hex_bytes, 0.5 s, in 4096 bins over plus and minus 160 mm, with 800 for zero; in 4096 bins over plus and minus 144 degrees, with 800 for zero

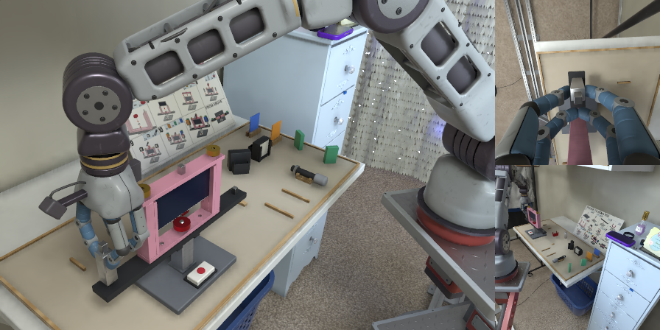R -166 443 457, -1 100 1, -80 -2 60, 14, tips 18 -15 146, 18 16 146, -18 7 143, -18 -5 143. Base. Camera 1429, 4 52 85, 100 -7 0

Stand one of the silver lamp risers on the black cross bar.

7FD7FD86D800809800FFF800800800800800800800800800800800800800800800
